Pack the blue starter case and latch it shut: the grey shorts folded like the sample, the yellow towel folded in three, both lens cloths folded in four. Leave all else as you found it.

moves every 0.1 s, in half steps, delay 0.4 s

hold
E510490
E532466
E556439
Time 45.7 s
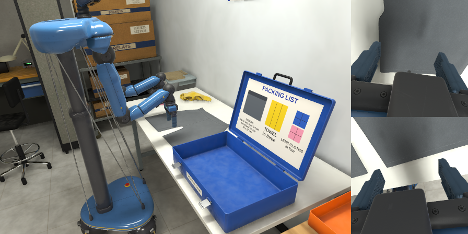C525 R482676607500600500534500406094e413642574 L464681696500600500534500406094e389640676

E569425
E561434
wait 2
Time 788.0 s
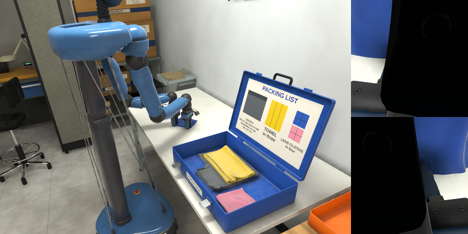C525 R510707647504600507549492587031e463645577 L485707661503600506450507414031e404647647

R504508508504500498497 L508508510505500496497
hold
R505508506
hold
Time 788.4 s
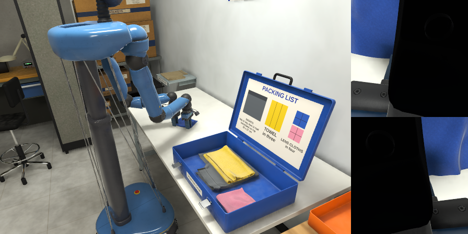C525 R510707647504600508550491586023e463645577 L485707661504600507450509414024e404647647

hold
R506508509501500498497 L505508511503500499496
R508508510501500498493 L507508512
R508508510 L507506512503500499496
R504508508500500500495 L507506514
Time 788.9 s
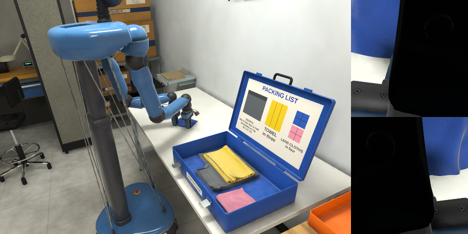C525 R510707648505599509549490586021e462645577 L486707661505600508450510414022e404647647

R503508507 L507506512501500498496
R502508504499500502495 L506506509
R502508504 L504506508503498499496
R504508505499500502494 L504506508
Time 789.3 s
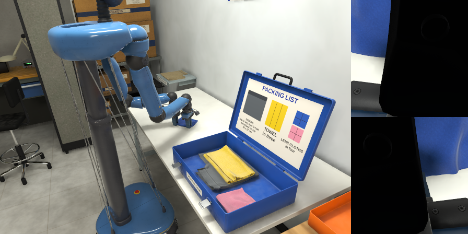C525 R511707649506599509549489586013e463645578 L486707663505599509450510414015e404647647

L504506508
R503508502 L504506508
R503508502500502500500 L504506505500500500497
hold
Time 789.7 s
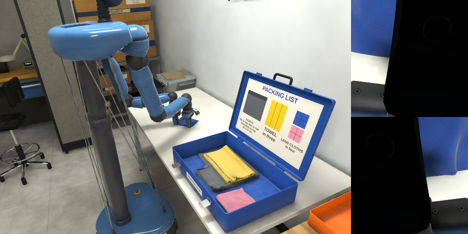C525 R512707650506599509549489586012e464644579 L487707664505599509451511414012e405647647

L502506504500500500497
hold
hold
hold
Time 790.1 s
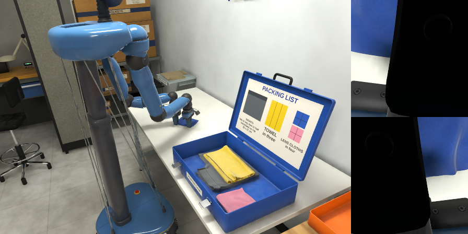C525 R512707650506599510550489586012e464644579 L487707664505599509450511414012e405647648

hold
R502504501 L502502504
R502500501 L502498504503500499500
R502494501500500500500 L501492503503500499497
R500484500503500499500 L500484500
R500476500 L500476500504500498500
R502474501504500498500 L500472500
R502474504505500496500 L501474503504500498500
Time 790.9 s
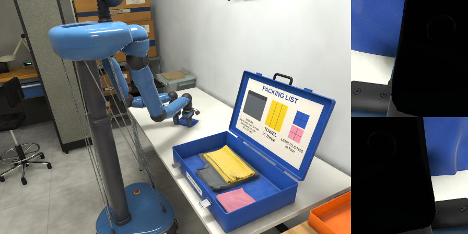C525 R512707651506599510550489586011e464645579 L488707665506599510451512414011e405647648

R502476504504500498500 L504476505504500498500
R502478504504500498500 L502478504504500498500
R504480505 L504480505504500498500
R502486504501500498500 L502486504
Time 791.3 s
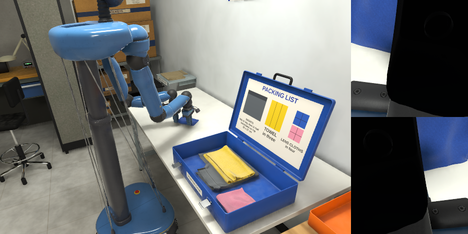C525 R512701651507599513550485586011e463645578 L488701665507599513451515414011e404647647

R501490503 L501492503
hold
hold
hold
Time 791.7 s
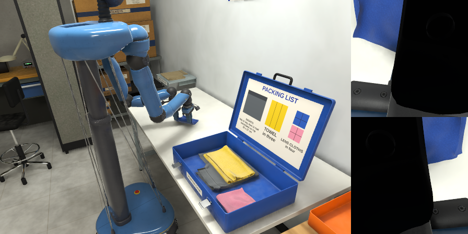C525 R513697652508599515550483585011e463645577 L488697666509598515451517415011e404647647

R502496501503500499500 L502496501503500499500
R502492504 L501490503504500498500
R502484504504500498500 L502482504504502498500
R504474508505500496500 L503476507505502496500
R508470510508500496500 L505470511506500495500
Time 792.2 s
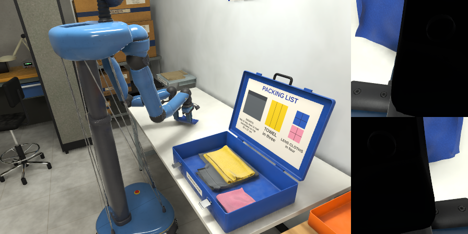C525 R513696652509598516549482585011e463645577 L489696667509598516451518415011e404647647

R508468513508500496500 L508466513508500496500
R507466514508500496500 L510466514508500496500
R510466517508500496500 L509468516508500496500
R510468517508500496500 L509468518508500496500
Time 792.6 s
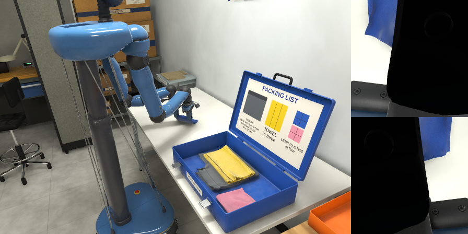C525 R514691654511597520549477584011e463645577 L489691668512597519451523416011e404647647

R510470517508500496500 L512468518508500496500
R511470520508500496500 L511470520508500496500
R513470521508500496500 L511470520508500496500
R513474521508500496500 L511474520508500496500
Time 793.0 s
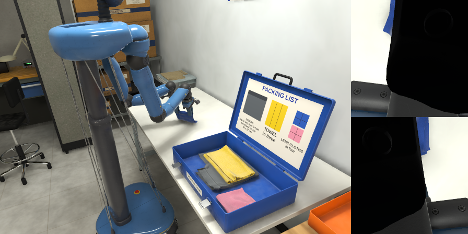C525 R516684657514596525548471583011e463645578 L491684672515596525452529417011e405647647

R511478520505500496500 L509478518507500497500
R507486514504500498500 L508484513504500498500
R504492508 L506490509504500498500
R502496501501500498500
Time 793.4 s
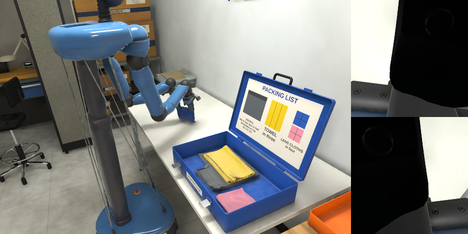C525 R518678661517594530547465581011e464644580 L494678675518594530453535419011e407646648

R500498500
hold
hold
hold
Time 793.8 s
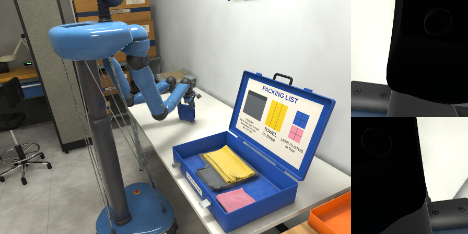C525 R520675664519593533546462580011e465643581 L495675678519592533453538420011e409646648

R500498500
R500492500e500492500 L500492500e500492500
R500478500e500478500 L500478500e500478500
R498462499e500464500 L498464499e500464500
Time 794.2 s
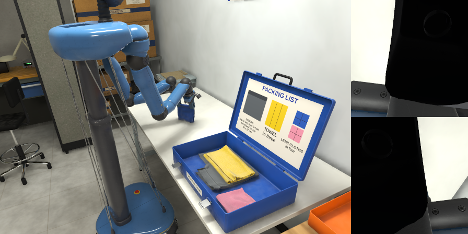C525 R520675664519593533546462580011e465643581 L495675678519592533453538420011e409646648

R498452499e502458501 L498452499e502458501
R498448499e502458501 L498446499e504458501
R500454500e502460501 L500454500e504460501
R500462500e500460500 L500462500e502460501
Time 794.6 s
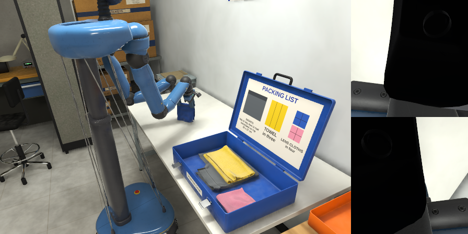C525 R520672664519593533546462580011e465641581 L495672678519592533453538420011e409644648

R500460500e500460500 L500460500e502460501
R500460500e500460500 L500460500e500460500
R500460500e500460500 L500460500e500460500
R500464500e498460499 L500464500e500460500
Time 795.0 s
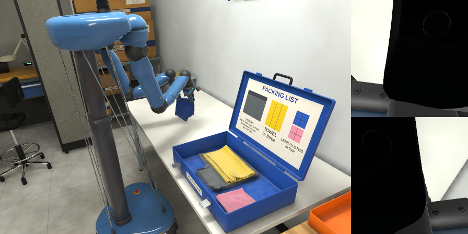C525 R520660664519593533546462580011e466630582 L495660678519592533453538420011e409632648

R500474500e498462496 L500476500e496462499
L498490499
hold
hold
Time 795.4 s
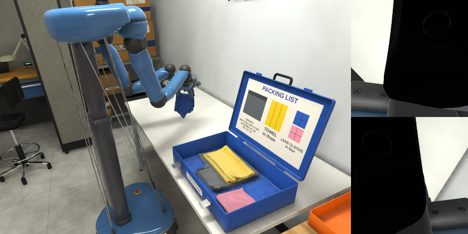C525 R520651664519593533546462580011e466621582 L495651678519592533453538420011e409623648

L502498501
hold
hold
hold
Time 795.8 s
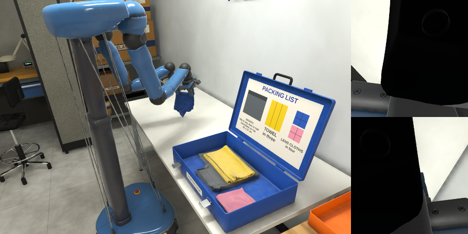C525 R520651664519593533546462580011e465618581 L495650678519592533453538420011e408621648

hold
hold
hold
hold
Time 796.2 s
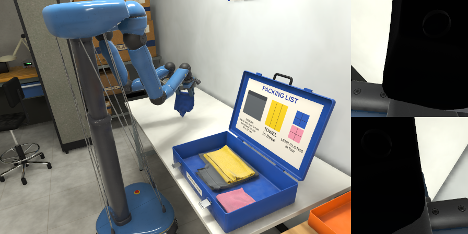C525 R520650664519593533546462580011e465618581 L495650678519592533453538420011e409621648

hold
hold
hold
R499498497502502501500 L501496498499502502500
